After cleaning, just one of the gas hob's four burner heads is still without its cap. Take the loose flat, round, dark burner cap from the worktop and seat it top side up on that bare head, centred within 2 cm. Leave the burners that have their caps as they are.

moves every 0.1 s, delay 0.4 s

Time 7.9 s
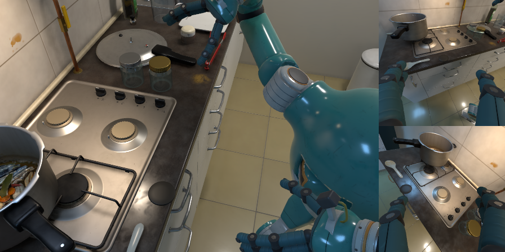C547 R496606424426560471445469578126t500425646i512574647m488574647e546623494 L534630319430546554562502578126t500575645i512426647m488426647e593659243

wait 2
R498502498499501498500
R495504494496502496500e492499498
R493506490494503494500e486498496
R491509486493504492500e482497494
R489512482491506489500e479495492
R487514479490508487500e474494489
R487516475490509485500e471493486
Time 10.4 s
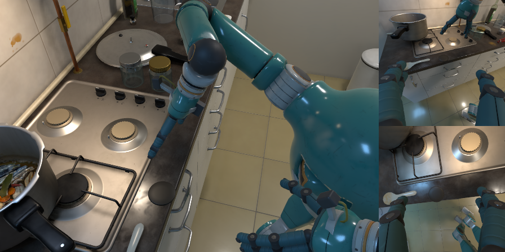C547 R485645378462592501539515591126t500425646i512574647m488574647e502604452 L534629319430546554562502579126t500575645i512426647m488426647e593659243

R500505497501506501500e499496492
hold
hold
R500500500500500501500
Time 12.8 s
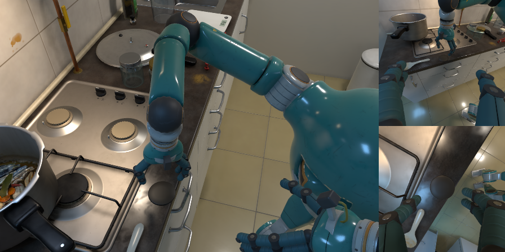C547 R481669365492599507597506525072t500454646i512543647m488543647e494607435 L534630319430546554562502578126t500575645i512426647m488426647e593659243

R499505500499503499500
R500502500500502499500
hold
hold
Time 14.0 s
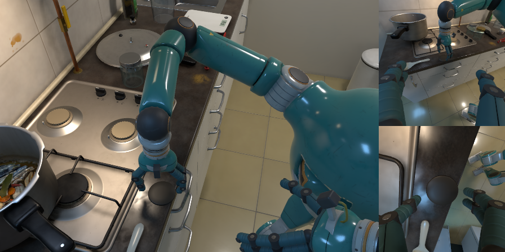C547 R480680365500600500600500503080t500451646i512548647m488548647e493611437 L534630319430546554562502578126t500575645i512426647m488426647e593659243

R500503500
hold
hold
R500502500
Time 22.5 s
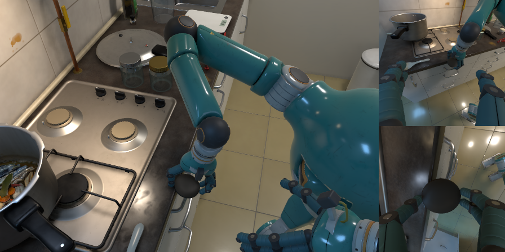C547 R498688372476597506597524500070t500454646i512541647m488542647e493610437 L534630319430546554562502578126t500575645i512426647m488426647e593659243

R490483508496499507500t500514498i500492499m500491499e509493520
R486475514495499509500i500490499
R479471520495499508500t500511499m500490499
R474471525495499506500
R469472529496500504500
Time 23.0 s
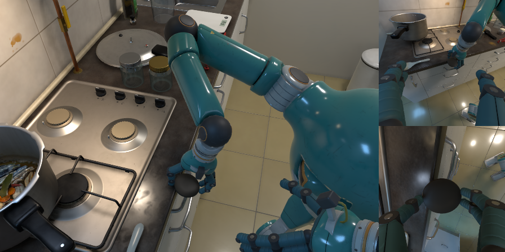C547 R497687372472596504596528500068t500457646i512542647m488542647e494609439 L534630319430546554562502578126t500575645i512426647m488426647e593660243

R468476532497500502500
R466480533498500500500
R465484533499500498500
R464489533500499496500
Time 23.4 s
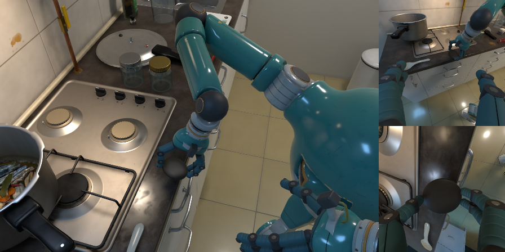C547 R488675380462592496592538499068t500457645i512542647m488542647e501610456 L534630319430546554562502578126t500575645i512426647m488426647e593659243

R463493534501499495500
R463498534501500493500
R463503534502500490500
R465510531503500487500
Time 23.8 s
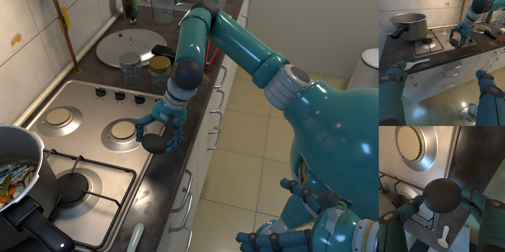C547 R473666394462592493592538498068t500457645i512542647m488542647e510615471 L534629319430546554562502578126t500575645i512426647m488426647e593659243

R469516526503500485500
R478518518503500486500
R487516510503500489500e487494483
R494513505503500492500e490495486
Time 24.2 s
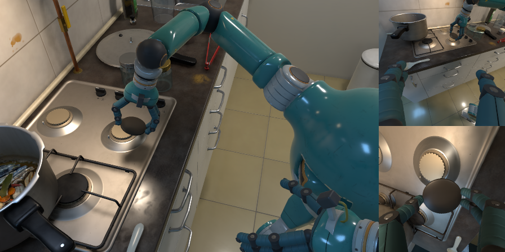C547 R457665409473596493596527499068t500457645i512542647m488542647e513618475 L534629319430546554562502578126t500575645i512426647m488426647e593659243

R497508501502500494500
hold
R500501500
hold
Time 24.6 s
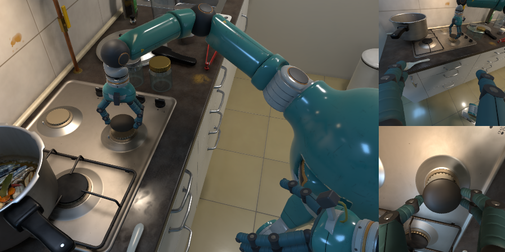C547 R448673418494600498600506500068t500457645i512542647m488542647e507616468 L534630319430546554562502578126t500575645i512426647m488426647e593659243

hold
R500504501
R500509501
R500510501
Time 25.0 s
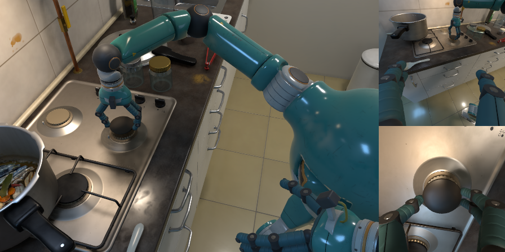C547 R447675418500600500600500500068t500457645i512542647m488542647e505616465 L534630319430546554562502578126t500575645i512426647m488426647e593659243

R500509501
R500507501
R500504500
R500502500
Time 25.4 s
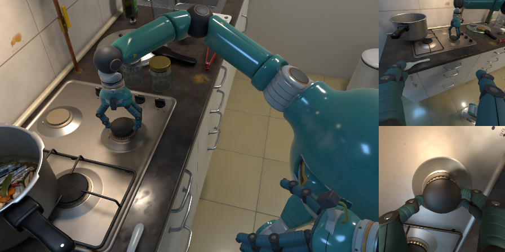C547 R447677418500600500600500500068t500457645i512542647m488542647e505616466 L534630319430546554562502578126t500575645i512426647m488426647e593659243

hold
hold
R500501500
R500502500
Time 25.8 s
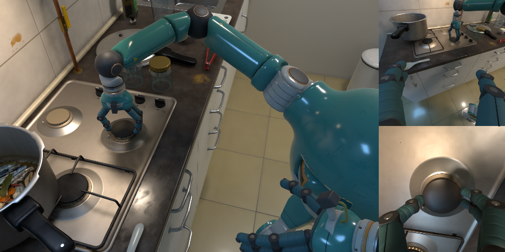C547 R447680419500600500600500500068t500457645i512542647m488542647e505617466 L534630319430546554562502578126t500575645i512426647m488426647e593659243

R500502500
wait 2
Rt500506500i500495500m500495500
R500500500t500499500i500500501m500500501
Rt500499500i500502500m500502500
R500499500t500498500i500503500m500503500
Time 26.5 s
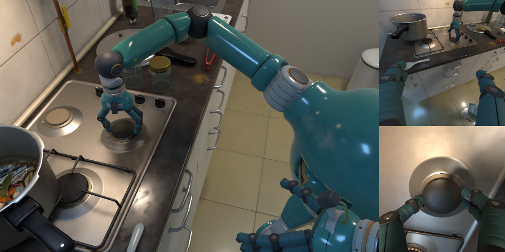C547 R447680418500600500600500500069t500456646i512542647m488542647e505617466 L534630319430546554562502578126t500575645i512426647m488426647e593659243

R500494500t500497500i500504500m500504500
R501488500500500502500t500492500i500507500m500507500
R504479500500500505500t500485500i500515500m500515500
R507472500500500509500t500486500i500514500m500514500
R512470500500500513500
R516472501500500515500
R519476501500500516500t500499500
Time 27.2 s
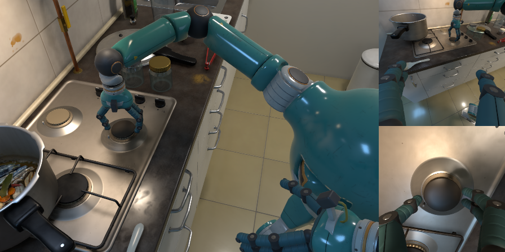C547 R447678418499600500600501500078t500452646i512547647m488547647e505617466 L534630319430546554562502578126t500575645i512426647m488426647e593659243

R522479500500500516500
R523483500500500514500
R523487501500500511500
R520491501500500508500
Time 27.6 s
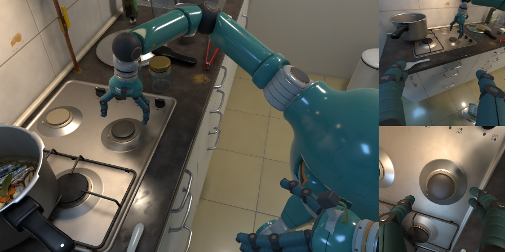C547 R452666419481598500598519500105t500438646i512560647m488560647e512618474 L534630319430546554562502578126t500575645i512426647m488426647e593659243

R514494500500500504500
R507497499
R502499500500500500500
hold
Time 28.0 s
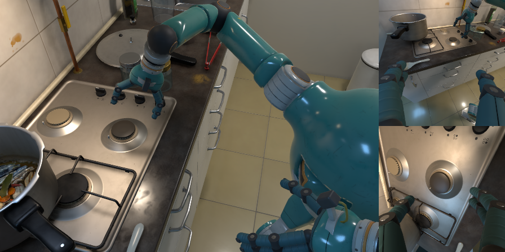C547 R461658419460592499592540500105t500438646i512560647m488560647e521621482 L534630319430546554562502578126t500575645i512426647m488426647e593659243

R500501500
hold
hold
R500500500
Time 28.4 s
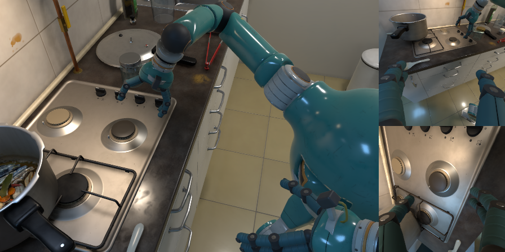C547 R465656419456590499590544500105t500438646i512560647m488561647e523622484 L534630319430546554562502578126t500575645i512426647m488426647e593659243

hold
hold
hold
hold
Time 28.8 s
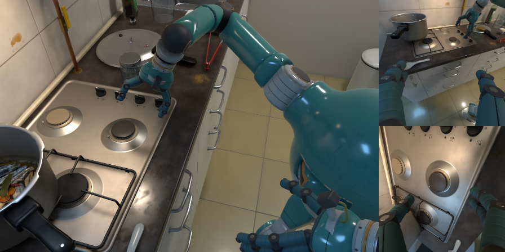C547 R465656419456590499590544500105t500438646i512560647m488561647e523622484 L534630319430546554562502578126t500575645i512426647m488426647e593659243

hold
hold
hold
hold
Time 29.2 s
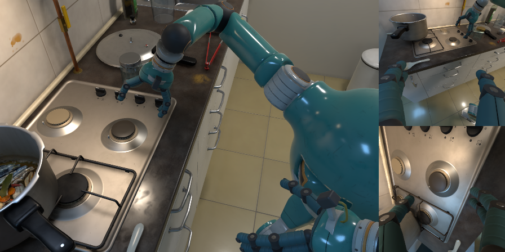C547 R465656419456590499590544500105t500438646i512560647m488561647e523622484 L534630319430546554562502578126t500575645i512426647m488426647e593659243

done
